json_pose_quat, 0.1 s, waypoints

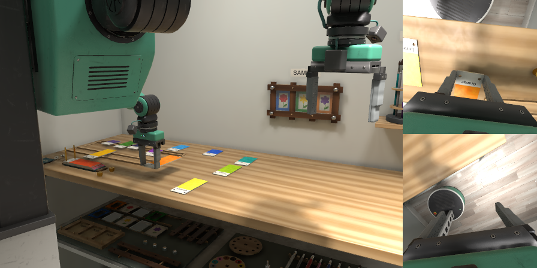R 363 -451 320, 0 0 -100, 0 -100 0, 110. L 373 239 57, 1 0 -100, -22 98 0, 57. Base. Camera -258 -757 424, 64 73 -22, 75 -66 -1
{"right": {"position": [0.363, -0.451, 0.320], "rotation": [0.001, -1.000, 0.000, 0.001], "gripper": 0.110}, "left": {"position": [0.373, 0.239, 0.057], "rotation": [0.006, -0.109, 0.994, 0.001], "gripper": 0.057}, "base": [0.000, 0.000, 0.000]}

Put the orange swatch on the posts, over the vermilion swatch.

{"right": {"position": [0.363, -0.450, 0.320]}, "left": {"position": [0.376, 0.293, 0.076], "rotation": [0.005, -0.018, 1.000, 0.001], "gripper": 0.048}, "base": [0.000, 0.000, -0.001]}
